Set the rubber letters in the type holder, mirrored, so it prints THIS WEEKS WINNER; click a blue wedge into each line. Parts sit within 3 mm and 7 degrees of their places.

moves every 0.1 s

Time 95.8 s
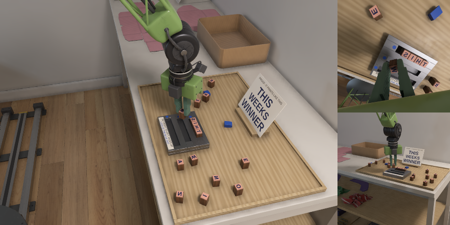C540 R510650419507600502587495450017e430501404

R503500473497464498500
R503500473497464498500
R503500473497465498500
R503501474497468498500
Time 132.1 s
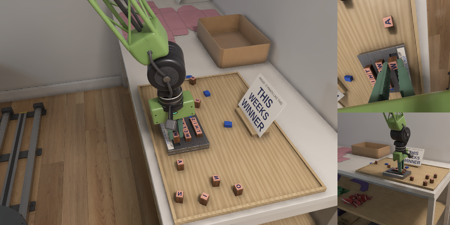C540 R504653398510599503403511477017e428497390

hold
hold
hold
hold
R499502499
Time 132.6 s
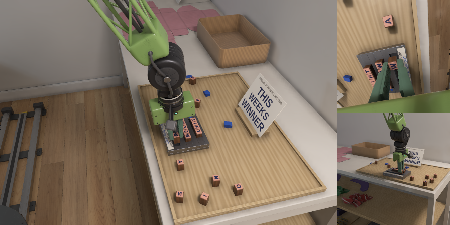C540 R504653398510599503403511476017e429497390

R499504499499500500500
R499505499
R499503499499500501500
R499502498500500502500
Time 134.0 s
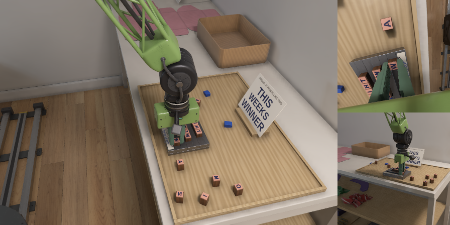C540 R504657397500600500403500476017e433502391

hold
R500500500
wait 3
R500500500500500500510
R500500500500500500508
hold
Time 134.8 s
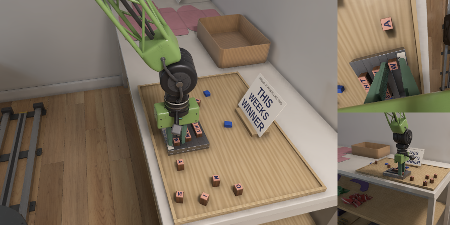C540 R504657397500600500403500476027e433502391

hold
hold
R500495499
R501489498500501500500
R504483490500505500500
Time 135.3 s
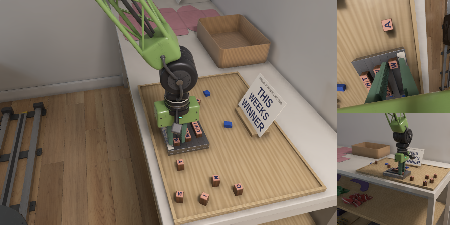C540 R504655396500600500403500477025e432501390

R507481479500510500505
R513486462500517500500
R519494448500524500500
R523500440500528500500
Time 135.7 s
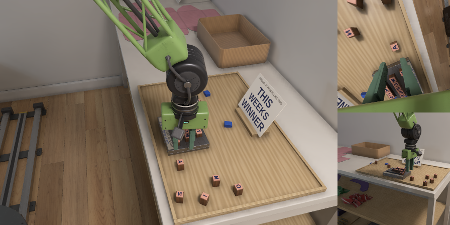C540 R509649381500600500400500501030e432500381

R523501438500529500500
R521503443500526500500
R518507451500523499500
R512509466499516499500
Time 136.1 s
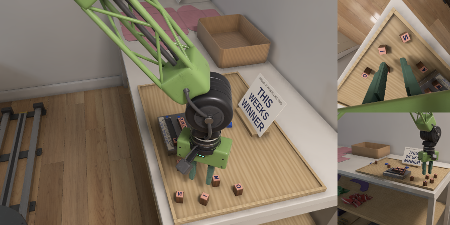C540 R519651357500600500408500540030e437506366

R506508481499508500500
R503505493500503500500
hold
hold
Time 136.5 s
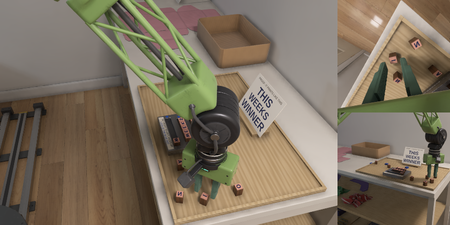C540 R521653352500600500412500547030e439509363

hold
hold
R500508500
R500516500
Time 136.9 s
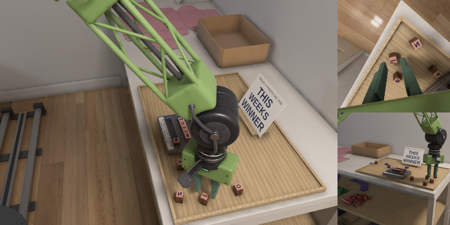C540 R520654352500600500411500546030e439510363

R500517500
R500510500499500500481
R500504500
hold
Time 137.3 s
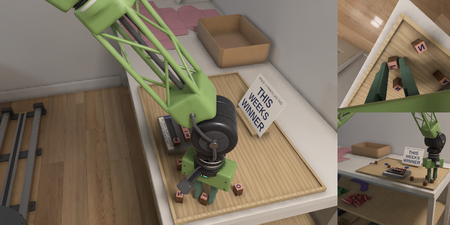C540 R521659352500600499411500546019e441512363

R500500499
hold
hold
R500499501500500500493
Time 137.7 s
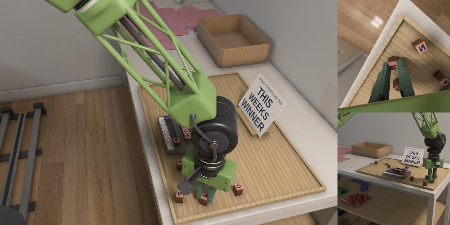C540 R521659352500600499411500546017e441512363

R499492504500499500504
R496484510500496499500
R491475524501490498500
R487471539501484498500
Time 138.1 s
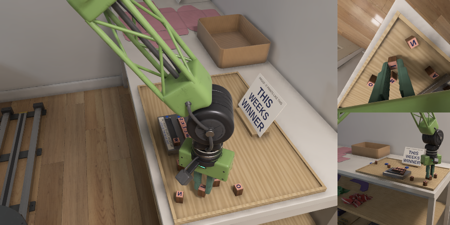C540 R519653357502600500408502540017e437507366

R482476552500479498500
R480485560500476497500
R479493563500474496500
R479497562500474496500
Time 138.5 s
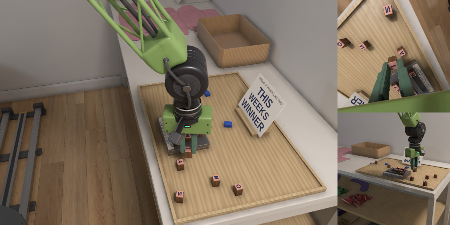C540 R510646382506600501400506506017e429497381

R481501555500477497500
R484506545500482497500
R490511529500488498500
R495515516500494499500
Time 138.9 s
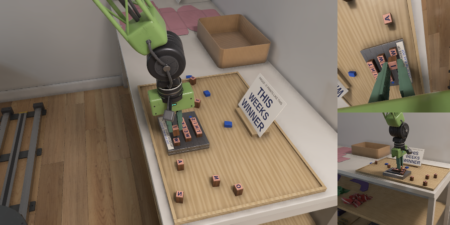C540 R503648401511599502403511478017e425494392

R499516506500498500500
R499512502500499500500
R499506500
hold
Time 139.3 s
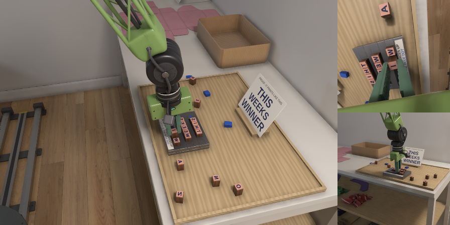C540 R502653402510599503403511476017e428497393

hold
R501501500
R501503500
R501504499
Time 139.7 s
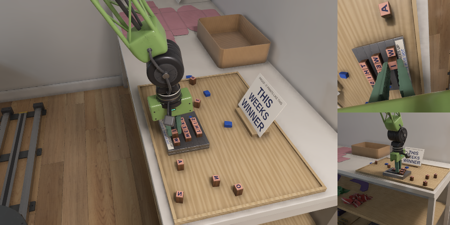C540 R503654402510599503403511476017e428497393

R500504499
R499503499500500501500
R499502499499500503500
R500504498499500505500
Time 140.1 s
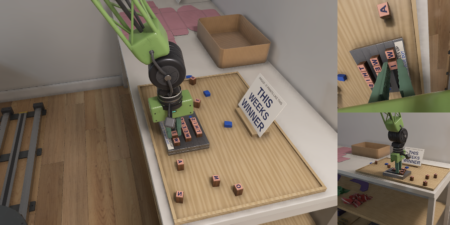C540 R502655402507600502403508476017e429499393

R500505498499500505500
R501505498499500505500
R501505499499500504500
R501505499499500503500
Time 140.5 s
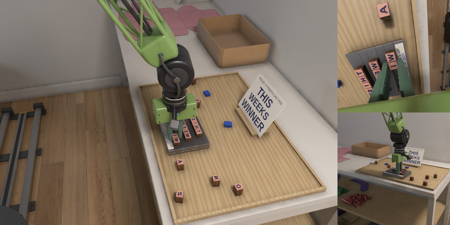C540 R503657401501600500403501476017e432502393

R500502499
hold
hold
R500500500
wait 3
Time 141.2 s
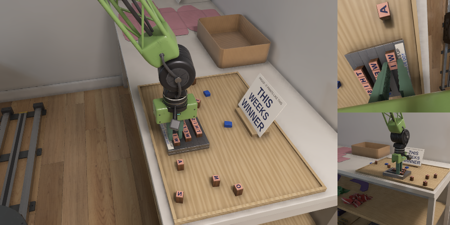C540 R503657401500600500403500476017e433502394

R500500499500500500510
R500500499500500500508
R500500500
hold
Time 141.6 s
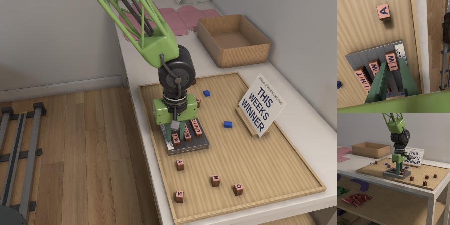C540 R503658401500600500403500476025e433502393

R500498500
R501493499
R501488498
R500487496500497500500
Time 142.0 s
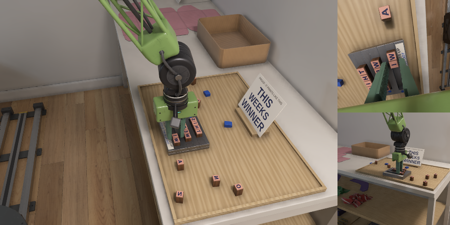C540 R503655401500600500403500476025e431501393

R500489489500492500505
R501494478500485500500
R502498467500477500500
R502500459500471500500
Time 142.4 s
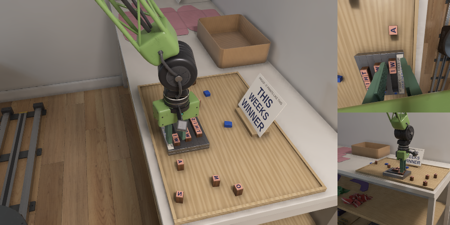C540 R503652392500600500410500455030e430499387

R502500454500467500500
R503500452500466500500
R503500453500466500500
R502500453500465500500
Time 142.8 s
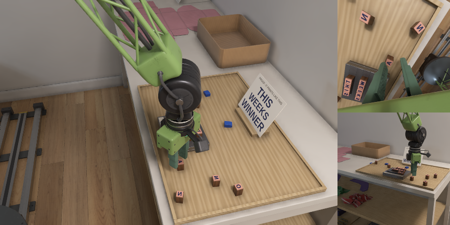C540 R505652372500600501443501418030e431499375

R502500454500467500500
R503502460499471500500
R502503469499477500500
R501504481500486500500
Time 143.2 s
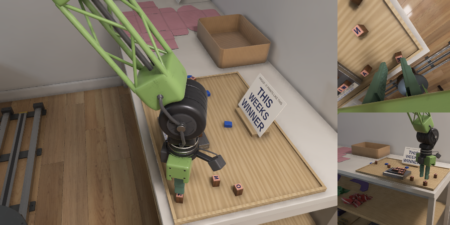C540 R506652355500600500482500402030e432501364

R500503490500494500500
hold
R500500500
hold
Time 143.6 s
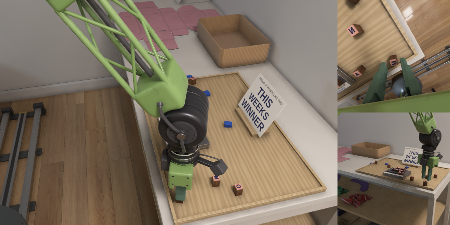C540 R506653352500600500488500401030e432502362

hold
R498504501
R496508502
R496512501499500499500
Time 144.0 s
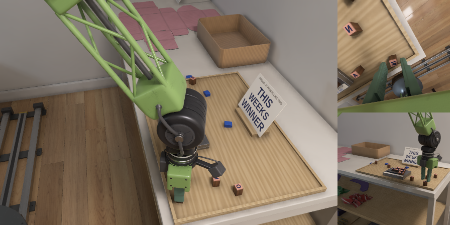C540 R505655353500600500488500401030e433502363

R497512501
R499510501500500500500
R500507500500500500481
R500504499500500500500
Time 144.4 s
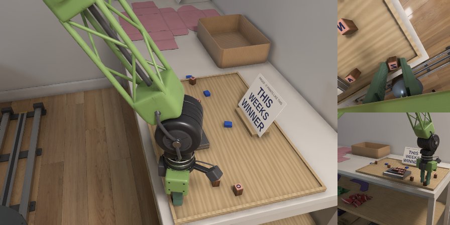C540 R504659353501600500488500401026e434504363

hold
hold
hold
hold
R500499501500500500493
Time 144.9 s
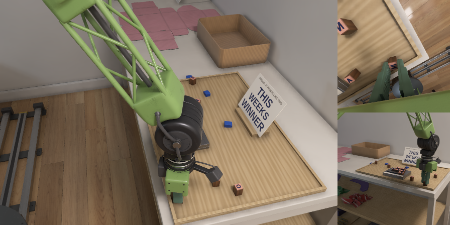C540 R504659353500600500488500401017e434504362

R500492504500502500504
R499484509500506500500
R499475520501513499500
R499472532501520498500
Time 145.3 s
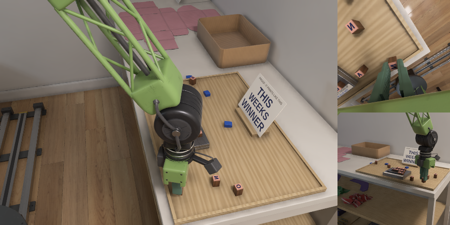C540 R504653357501600500478500402017e431500366

R498476543501527498500
R498485550502532498500
R498493552503533497500
R498497551503533497500
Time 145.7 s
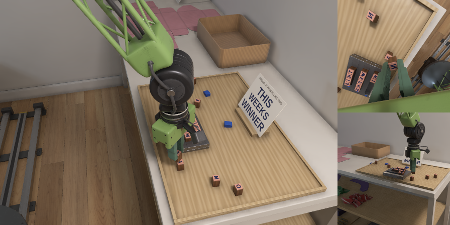C540 R503646377505600501438504422017e426494378

R498500551503533498500
R498501550503532498500
R499502546503529498500
R499504539503526498500
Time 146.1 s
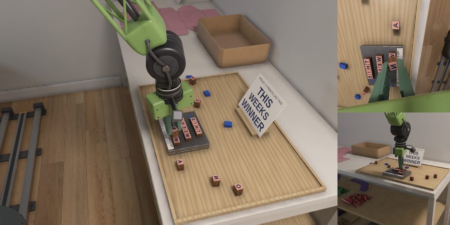C540 R502646396509600502412509454017e424493391

R499510527503518499500
R499515515502510500500
R500516506501504500500
R500513502
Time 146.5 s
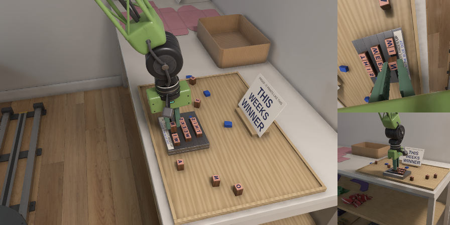C540 R502652407510599503403511476017e426496396

R499507500
hold
hold
hold
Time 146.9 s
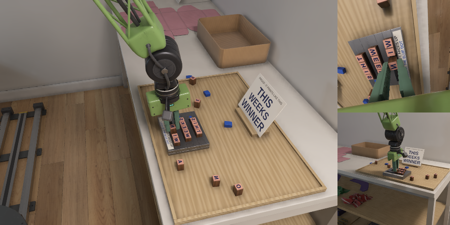C540 R501653407510599503404511476017e427497396

hold
R500502500500501500500
R500504499
R500503498499500501500
R499502498499500502500
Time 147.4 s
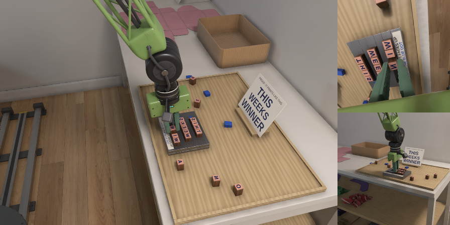C540 R501654406510599503403510477017e428498396

R500503499499500504500
R500505499499500505500
R501505498499500505500
R501504498499500504500
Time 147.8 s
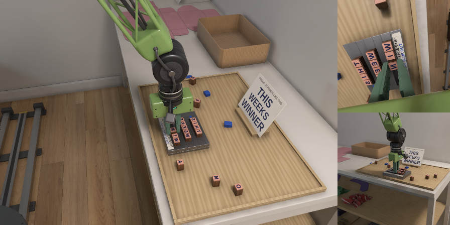C540 R501656406504600501403504477017e431500396

R501505498499500504500
hold
hold
R500500500500500499510
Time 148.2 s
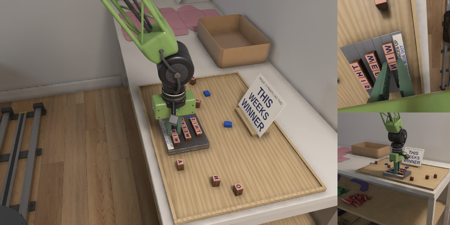C540 R502657405500600500403500477017e432502396

R500500500500500500508
R500500500500500500500
hold
hold
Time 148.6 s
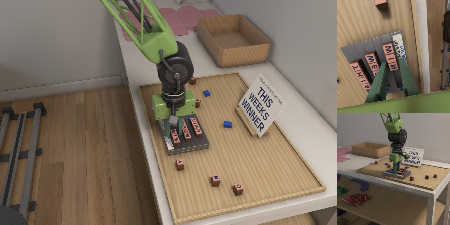C540 R502657405500600500403500477025e432502396

R500496500
R500491500
R502487497500495500500
R504487494500488500505
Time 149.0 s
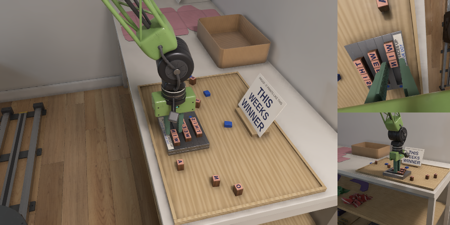C540 R502654405500600500403500474025e431500396

R506491490500480500500
R508496486500471500500
R511500483500465500500
R512500483500463500500
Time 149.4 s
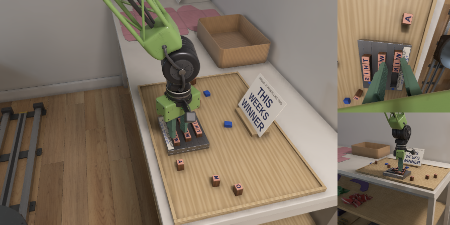C540 R506652399500600500421500438030e431500392

R511500482500462500500
R511500482500462500500
R511500482500462500500
R511500482500462500500
